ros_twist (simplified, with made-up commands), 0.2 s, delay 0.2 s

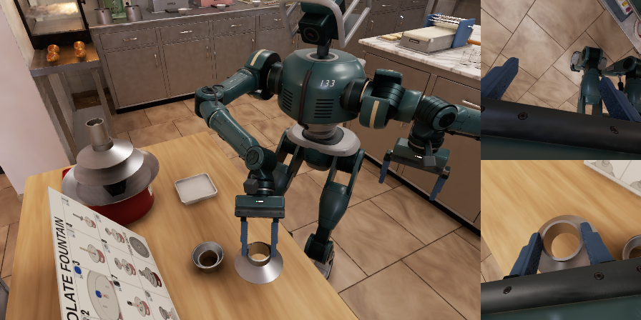R 633 130 112, 66 38 -64, 50 -87 0, 53. L 279 359 150, 0 0 -100, 0 -100 0, 110. Base. Camera 1003 349 668, -66 -47 -58, -56 83 -2

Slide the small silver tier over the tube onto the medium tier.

right_twist: {linear: {x: 0.012, y: -0.199, z: 0.134}, angular: {x: 0.00, y: 0.03, z: -0.25}}
right_gripper: {position: 0.049}
left_twist: {linear: {x: 0.000, y: 0.000, z: 0.000}, angular: {x: 0.00, y: 0.00, z: 0.00}}
left_gripper: {position: 0.110}
cmd_vel: {linear: {x: 0.000, y: 0.000}, angular: {z: 0.00}}
